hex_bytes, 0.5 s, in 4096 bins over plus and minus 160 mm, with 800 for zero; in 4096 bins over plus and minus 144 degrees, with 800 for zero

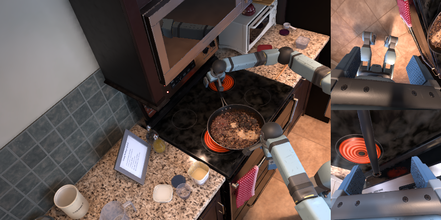R 53 1291 1325, -21 92 33, -92 -7 -38, 94. L 226 1141 679, 0 100 0, -8 0 100, 94. Camera 1450, -14 74 66, 98 18 0

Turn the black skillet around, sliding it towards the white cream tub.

83A71F7C085883A85C000800800800800800800000
